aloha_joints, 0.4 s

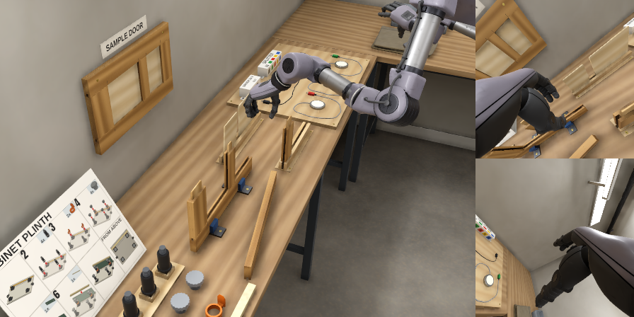R joints -33 4 134 121 30 -150, 391 -295 1224, 57 -59 -57, 76 12 64, 96, tips 15 -12 123, 26 105 124, 5 106 125, -16 106 122, -40 102 103. L joints -14 33 111 13 -62 31, 418 437 1134, -1 0 -100, -96 -28 1, 40, tips 15 -20 124, 23 -74 125, 5 -74 125, -13 -75 122, -34 -75 109. Torso joints 783. Base. Camera -486 1538 2010, 54 -59 -60, -73 -68 1
[-0.249, 0.569, 1.936, 0.234, -1.074, 0.546, 0.41, 0.015, -0.020, 0.124, 0.023, -0.074, 0.125, 0.005, -0.074, 0.125, -0.013, -0.075, 0.122, -0.034, -0.075, 0.109, -0.578, 0.077, 2.340, 2.119, 0.530, -2.623, 1.00, 0.015, -0.012, 0.123, 0.026, 0.105, 0.124, 0.005, 0.106, 0.125, -0.016, 0.106, 0.122, -0.040, 0.102, 0.103, 0.783, 0.000, 0.000, 0.000]

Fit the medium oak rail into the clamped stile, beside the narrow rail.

[-0.193, 0.185, 2.027, -0.028, -1.250, 0.365, 0.41, 0.015, -0.020, 0.124, 0.023, -0.074, 0.125, 0.005, -0.075, 0.125, -0.013, -0.075, 0.122, -0.034, -0.075, 0.109, -0.577, 0.080, 2.339, 2.121, 0.531, -2.621, 1.00, 0.015, -0.012, 0.123, 0.026, 0.105, 0.124, 0.005, 0.106, 0.125, -0.016, 0.106, 0.122, -0.040, 0.102, 0.103, 0.783, 0.000, 0.000, 0.000]
